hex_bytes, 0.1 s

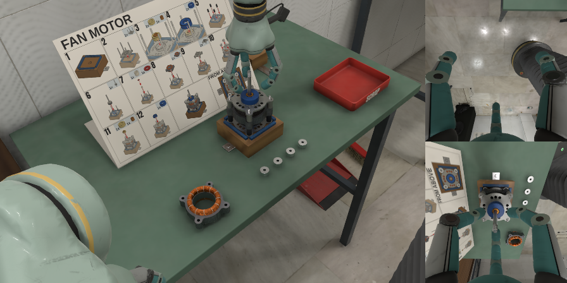R 40 516 663, 0 100 0, 18 0 -98, 46, tips 0 -31 146, 27 16 146, -27 15 146. L -127 444 124, 0 100 0, 35 0 94, 142, tips 0 82 147, 71 -41 147, -71 -41 147. Base. Camera 676, -5 72 69, 100 7 0

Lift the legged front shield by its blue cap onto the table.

80080185A800800800AD5800800800800800800800800800800800800800800800000800800800800800800800800800800800800
